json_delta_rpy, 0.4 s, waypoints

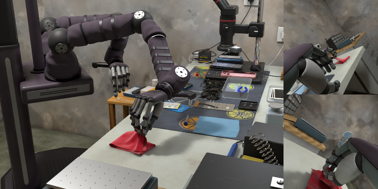R 209 -789 60, -50 -33 -80, -69 -40 60, 0, tips 14 34 140, 22 44 142, 4 44 141, -13 42 136, -28 44 120. L 225 -434 75, -17 -65 -74, 9 74 -67, 30, tips 15 -20 140, 21 -65 141, 4 -65 141, -13 -65 136, -27 -68 121. Camera -153 -1778 564, 32 88 -34, 94 -35 -3

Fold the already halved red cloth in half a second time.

{"right": {"position": {"x": -13.0, "y": 6.0, "z": 25.9}, "rotation": {"roll": 1.2, "pitch": -2.0, "yaw": -0.8}, "thumb": {"thumb_x": 1.7, "thumb_y": 17.5, "thumb_z": -5.3}, "index": {"index_x": -2.6, "index_y": -11.0, "index_z": -5.4}, "middle": {"middle_x": 0.6, "middle_y": -5.3, "middle_z": -2.7}, "ring": {"ring_x": 0.0, "ring_y": -0.1, "ring_z": 0.0}, "little": {"little_x": 0.0, "little_y": -0.1, "little_z": 0.0}}, "left": {"position": {"x": 0.1, "y": 0.0, "z": 0.0}, "thumb": {"thumb_x": 0.2, "thumb_y": -0.7, "thumb_z": 0.0}, "index": {"index_x": 0.0, "index_y": -0.1, "index_z": 0.0}, "middle": {"middle_x": 0.0, "middle_y": -0.1, "middle_z": 0.0}, "ring": {"ring_x": 0.0, "ring_y": -0.1, "ring_z": 0.0}, "little": {"little_x": 0.0, "little_y": -0.1, "little_z": 0.0}}}
